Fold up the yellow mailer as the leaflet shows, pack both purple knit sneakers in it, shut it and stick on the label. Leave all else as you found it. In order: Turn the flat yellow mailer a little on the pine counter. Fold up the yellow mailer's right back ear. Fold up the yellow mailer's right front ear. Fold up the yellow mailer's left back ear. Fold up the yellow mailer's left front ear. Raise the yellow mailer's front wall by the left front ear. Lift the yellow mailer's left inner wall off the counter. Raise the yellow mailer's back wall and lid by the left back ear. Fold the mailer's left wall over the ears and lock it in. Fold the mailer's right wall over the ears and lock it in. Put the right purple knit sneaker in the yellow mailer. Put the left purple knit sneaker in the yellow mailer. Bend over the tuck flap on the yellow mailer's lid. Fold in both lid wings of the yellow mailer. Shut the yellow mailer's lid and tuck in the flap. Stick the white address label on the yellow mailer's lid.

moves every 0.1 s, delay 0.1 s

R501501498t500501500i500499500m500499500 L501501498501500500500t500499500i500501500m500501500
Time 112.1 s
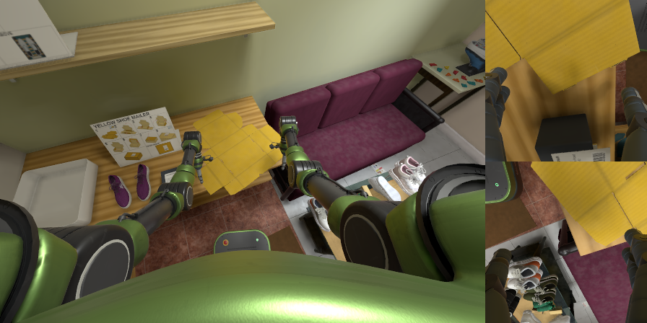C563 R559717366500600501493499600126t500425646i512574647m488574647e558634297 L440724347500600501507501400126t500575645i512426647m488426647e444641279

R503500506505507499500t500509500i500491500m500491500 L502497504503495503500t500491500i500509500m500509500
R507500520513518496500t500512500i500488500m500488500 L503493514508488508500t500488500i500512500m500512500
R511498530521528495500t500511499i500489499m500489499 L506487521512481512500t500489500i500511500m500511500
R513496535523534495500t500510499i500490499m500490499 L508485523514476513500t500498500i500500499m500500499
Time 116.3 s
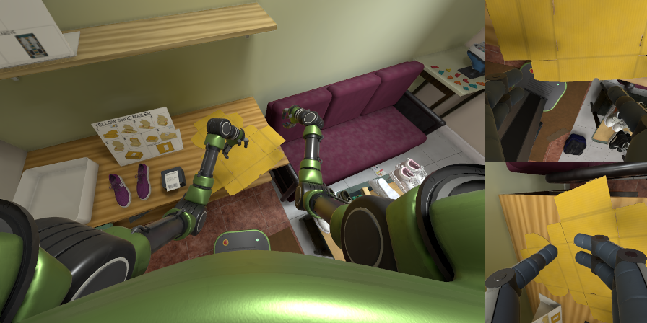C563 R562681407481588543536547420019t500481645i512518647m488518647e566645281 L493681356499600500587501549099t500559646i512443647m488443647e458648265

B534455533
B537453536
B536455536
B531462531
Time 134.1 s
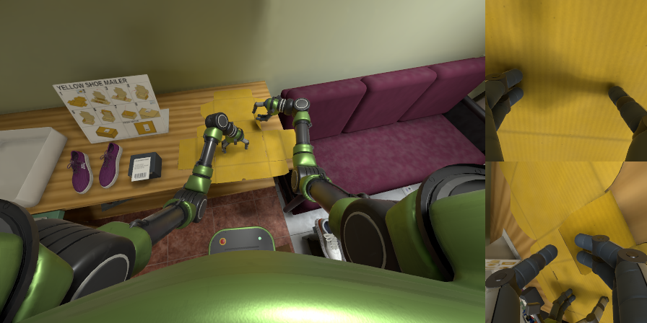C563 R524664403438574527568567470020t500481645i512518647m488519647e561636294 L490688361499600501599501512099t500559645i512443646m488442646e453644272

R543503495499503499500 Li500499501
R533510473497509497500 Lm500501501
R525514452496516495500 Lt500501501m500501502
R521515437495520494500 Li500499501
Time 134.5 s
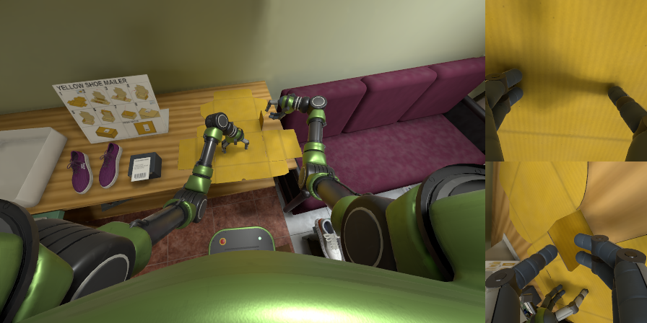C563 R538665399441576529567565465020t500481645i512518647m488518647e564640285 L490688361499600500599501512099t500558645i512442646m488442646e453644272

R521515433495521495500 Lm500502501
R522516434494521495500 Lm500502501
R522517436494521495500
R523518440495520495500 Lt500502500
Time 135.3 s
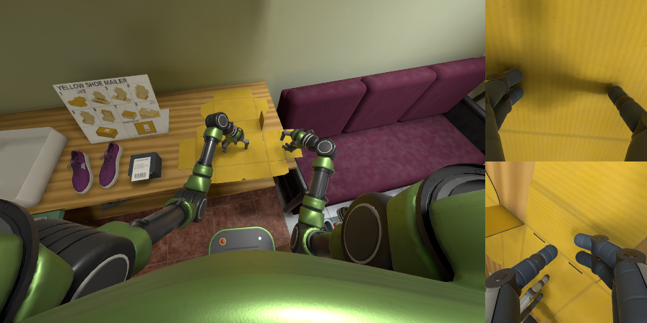C563 R555675358469585541549552430020t500481645i512518647m488518647e552654237 L490688362499600501599501512099t500559646i512443647m488442647e453643273

R523523456496515496500 Lm500502500
R515524470
R506524486 Lm500503500
R499521497
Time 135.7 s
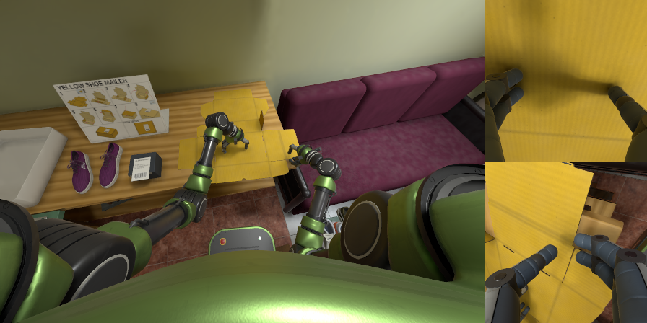C563 R562683345478588542539547421020t500481645i512518647m488518647e547652225 L490688362499600501599501512099t500559645i512443647m488442647e453643273

R496515500
R494509499
R491505498i500501500 Lt500501500
R489504499 Li500497500
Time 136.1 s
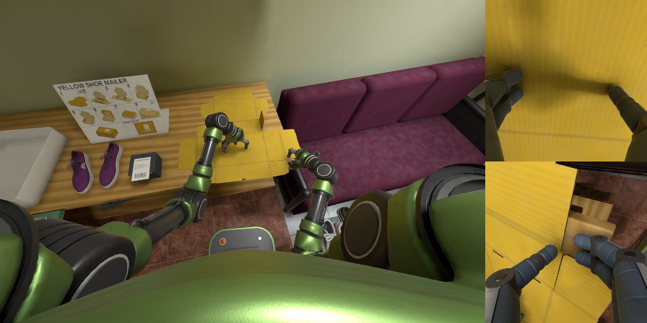C563 R561687344479588542539547421018t500481645i512516646m488516646e547652224 L490688362499600501599501512099t500559645i512443647m488442646e453644273

R490503499i500503501m500502501 Lm500503501
R491501499i500503501m500502501
R492497498499500501500m500502501
R491486498 Lt500502501
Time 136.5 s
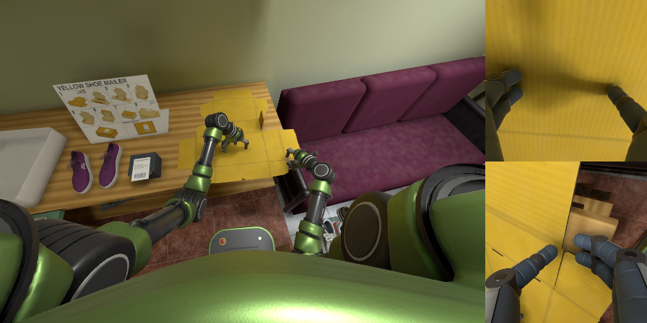C563 R559686344480588542540547421020t500481645i512518647m488518646e546652223 L489688362499600501599501511100t500558645i512441646m488441646e452643273

R489475498
R486467497i500499500m500498500 Li500501501m500506502
R483469497m500495499
R484476497499498502500 Lt500502500i500502501m500507502
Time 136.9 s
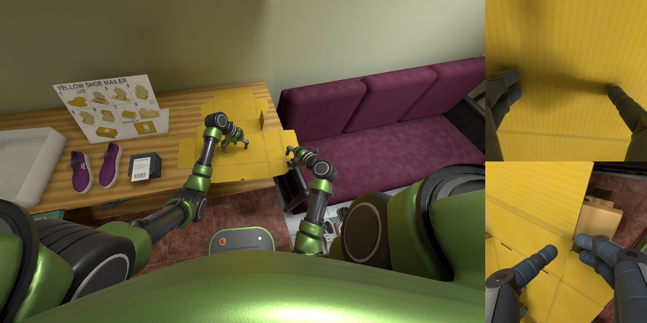C563 R557677344480588542540547421022t500481645i512518647m488522648e547652222 L489688362500600501599500511101t500558646i512440646m488440646e452643273

R490488498499492502500m500494499 Lt500500501m500505501
R504503502499479502500 Lt500496501i500505501m500506501
R516518504500466501500m500496500 Lt500492501i500506501m500507501
R520533505500458501500m500497500 Li500506501
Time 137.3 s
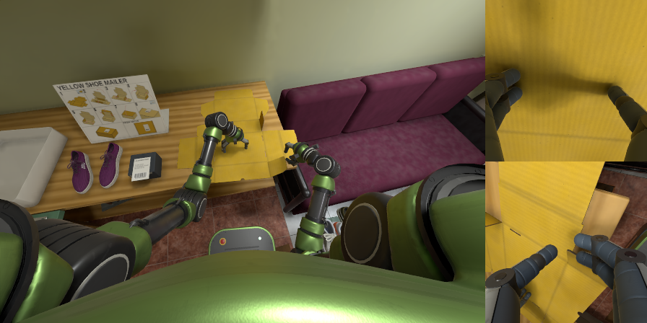C563 R556674343474589538550546427019t500481645i512518647m488517646e549653230 L490688362499600501599501511101t500559646i512441647m488441646e453643273

R517539502501456501500m500501500
R507534496500460501500 Lt500493501m500506501
R499523492500467501500 Lt500495501i500505501m500506501
R492512492500479500500 Lt500496501i500505501m500505501
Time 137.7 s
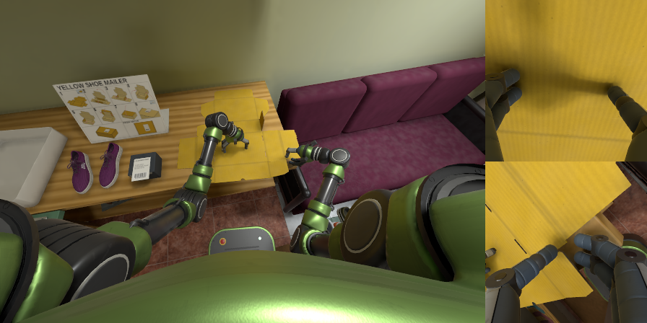C563 R560684343459588524576547456019t500481645i512518647m488517646e555653243 L490688362499600501599501511101t500558645i512440646m488440646e453643272

R488505495 Lt500497501i500504501
R486502497i500502500 Lt500498501m500504501
R486498498499500501500m500502501 Li500503501
R489489498500501503500 Lt500499501
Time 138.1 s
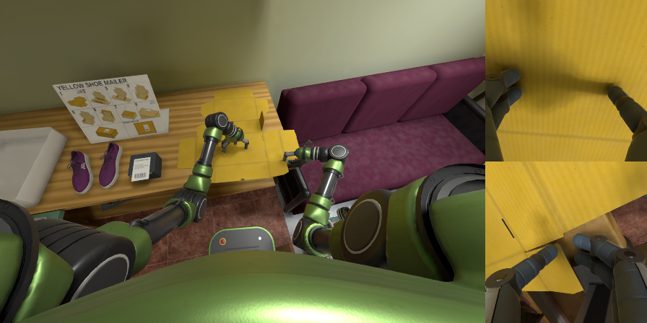C563 R557687341456588516583547471018t500481645i512516646m488517646e557653247 L490688362499600501599501511101t500558645i512440646m488440646e453643272

R491479498501501506500 Lm500503501
R491471498503500509500
R487468497505500513500
R481470496506500515500m500499499
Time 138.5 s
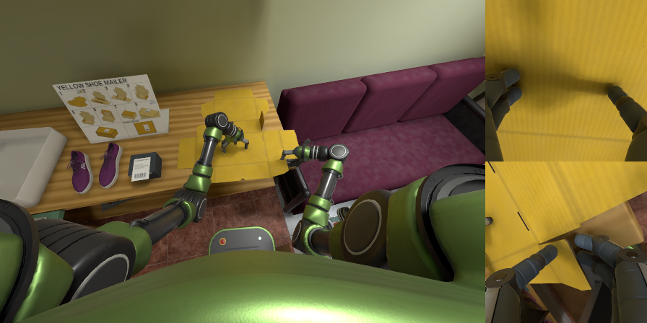C563 R553679341450584518579554471020t500481645i512518646m488519647e557653246 L490688362499600501599501511101t500558645i512440646m488440646e453643272

R476474495505500515500
R470481495503500510500 Li500502500
R464486495
R456491497m500498500
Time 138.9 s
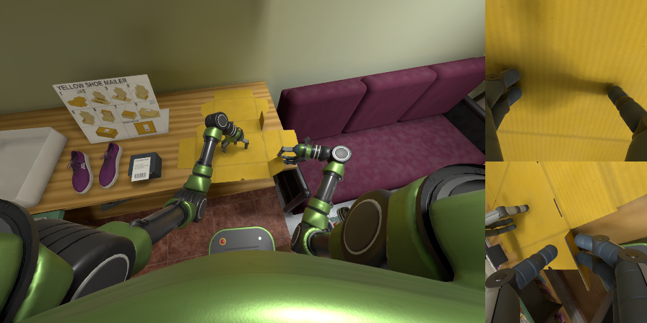C563 R544670339438575522571566475020t500481645i512518646m488519646e554654241 L490688362499600501599500511101t500558645i512440646m488440646e453643272

R452496498500500501500 Li500502501
R449504497
R450513495
R453524495
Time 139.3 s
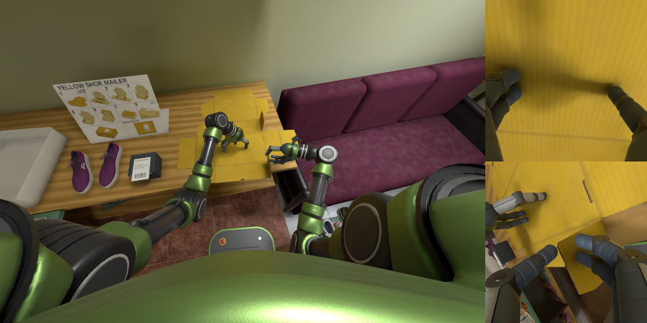C563 R528669339437575522570567475020t500481645i512518646m488518647e552654236 L490688362500600501599500511101t500558645i512440646m488440646e453643273

R460532495 L499514496
R469539496 L499510496
R478539497 L499504497
R488529498 L499493497t500499500
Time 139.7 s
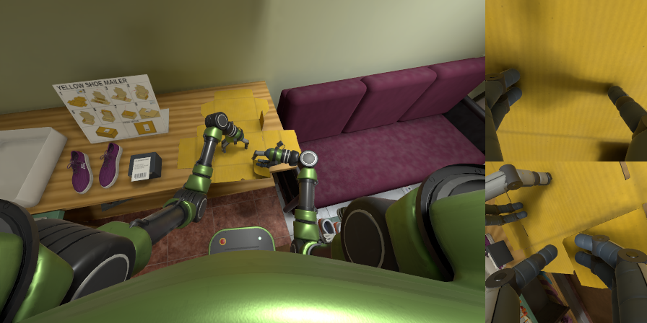C563 R515679337437574522570567475019t500481645i512518646m488517646e552653231 L490688361499600501599501511101t500559645i512440646m488441646e453643272

R495516498 L499485496t500498500i500502500
Ri500502501m500503501 L500484497t500499500m500501500
Rm500506502 Lt500501500
Ri500506503m500508503
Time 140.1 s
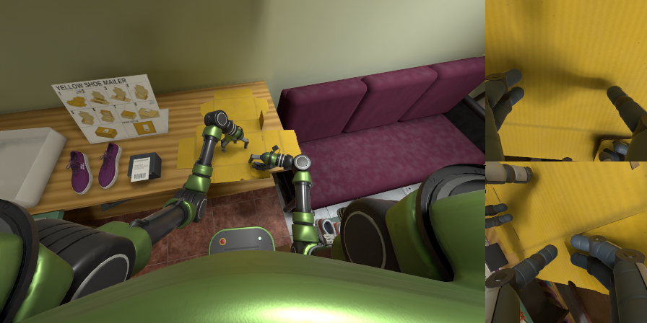C563 R513683336437574522570567475014t500481645i512513645m488512644e552653229 L489683360498600500599502511098t500558646i512443647m488443647e453643272

Ri500507503m500509503
Ri500508503m500511503
Ri500509503m500512503
Ri500509504m500513504
Ri500510504m500514504 L499501499
Ri500510504m500514504 L498501499
Ri500511503m500515504
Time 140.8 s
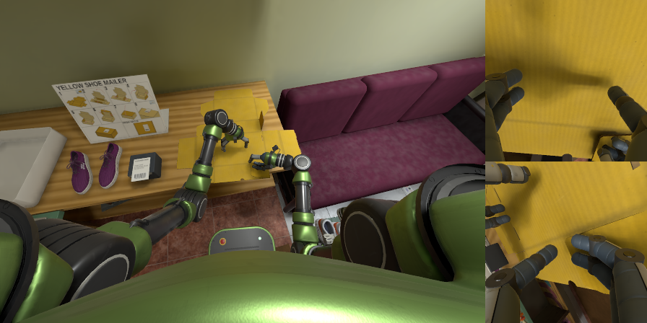C563 R513683336437574523570567475016t500481645i512515646m488513645e552653229 L489683360498600500599502511099t500558646i512443646m488443647e453643272

Rm500516504
Ri500512503m500517504
Ri500512504m500517505
Rt500499500i500513504m500519505 Lt500499500i500501500m500501500
R501497497t500491500i500523502m500529503 L490500503501495498500t500491500i500510500m500509500
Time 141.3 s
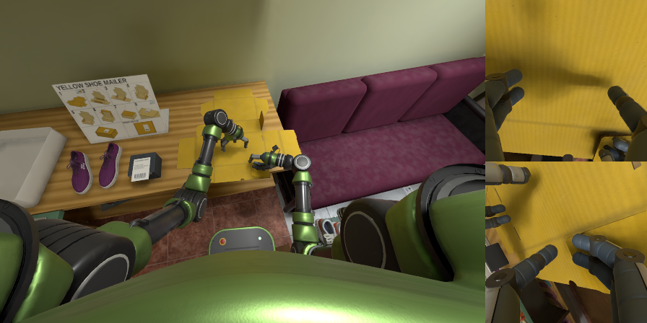C563 R513683337437574523570567475017t500481645i512516646m488514646e553653230 L489683360498600500599502511098t500558646i512443646m488443647e453643272

R505481498t500482500i500532501m500538501 L474497510504486495500t500488500i500512500m500512500
R507462499t500476500i500544498m500550497 L460495515506478493500t500488500i500512500m500512500
R506447500500499499500t500474500i500546493m500552492 L453494517508475492500t500488500i500512500m500512500
R500447506500495492500t500476500i500523497m500545487 L452494517508474491500t500488500i500512500m500512500
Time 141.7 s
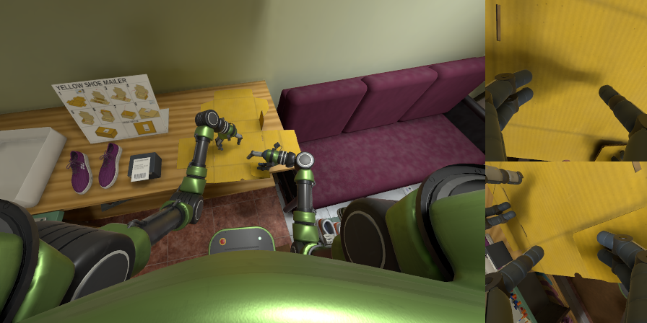C564 R514672336437575522570567475085t500457646i512557646m488561645e552653230 L478682365505600506595494531071t500544646i512457646m488457647e448645268

R494460514498490483500i500503500m500522493 L452494518508474491500t500488500i500512500m500512500
R490478522497486475500i500492503m500490504 L452494518508474491500t500488500i500512500m500512500
R488492526497484472500i500492502m500476508 L452495519508474492500t500488500i500512500m500512500
R488500526497483470500i500495501m500478507 L452496519508474492500t500488500i500512500m500512500
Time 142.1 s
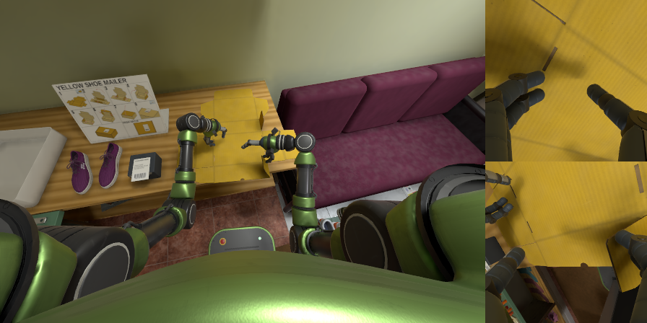C564 R512662343455588512587547484107t500442646i512560646m488570643e553653248 L462679372512598517580480557041t500530646i512471647m488471647e443647264

R487503526497482470500 L453497520508474492500t500495500i500504500m500504500
R486506526497482470500 L454500521508475492500t500492498i500506499m500506499
R484512528497483470500 L456502522508475492500t500496500i500504500m500504500
R482525529497486476500 L457505524508476493500t500496500i500505500m500505500
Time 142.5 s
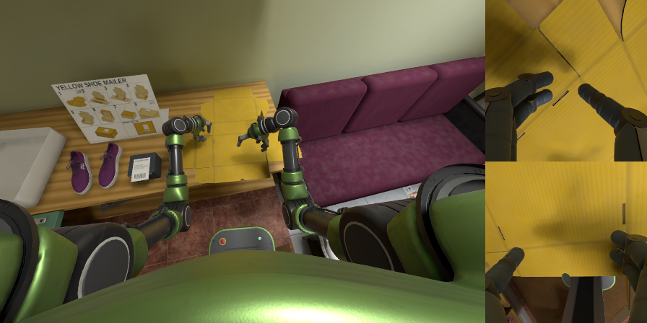C564 R508665352487599502599513503100t500441646i512558646m488559646e548648270 L446679380514594530557467576024t500520645i512479646m488479646e439648261

R480539528498491484500m500499500 L458505525507476493500t500496499i500503499m500503499
R482548522 L458505526507477493500t500487495i500510497m500510497
R487549515 L458505526507477493500t500497499i500502499m500502499
R493543508501500500500 L467504520506482494500t500495499i500504499m500505499
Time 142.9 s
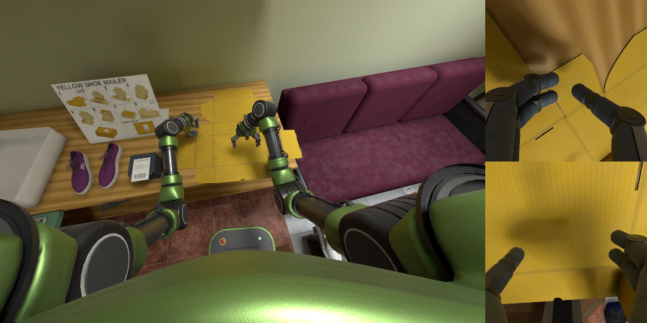C564 R503679360502600499599499511100t500441646i512558646m488558646e542644278 L432680389513590541530457585009t500512642i512486645m488486645e437647263

R497535503 L481502511504489497500t500507503i500496502m500496502
R499527500
R500522499
R501517498
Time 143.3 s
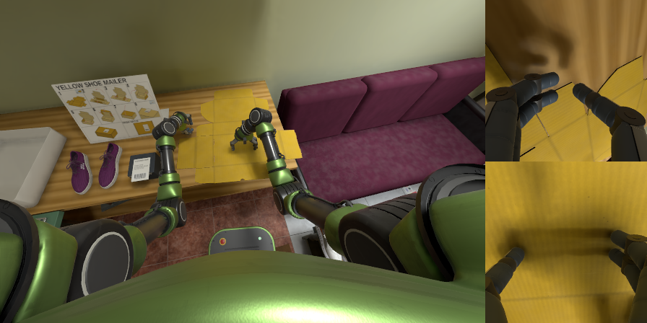C563 R501687362500600500599499511100t500442645i512558646m488558646e542644278 L427681393511588545521453586018t500518645i512483646m488483646e436647264

R501517498
Ri500499501m500499501 L500502501500500500500
R502517498
Ri500498501
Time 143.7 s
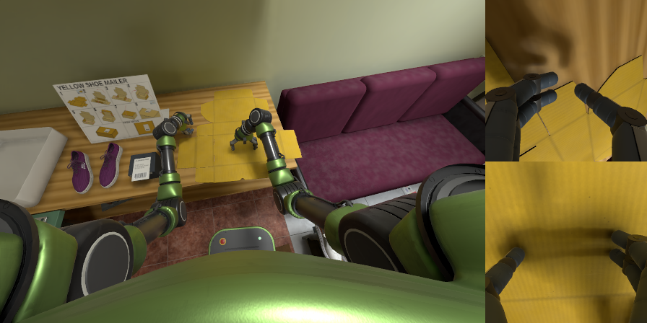C563 R501688363500600501599500511100t500442645i512559646m488558646e542644279 L427681394511588545521453586019t500518645i512482646m488482647e436647266

hold
hold
Ri500497501 L501501501
Rt500499501m500498502 L502501502
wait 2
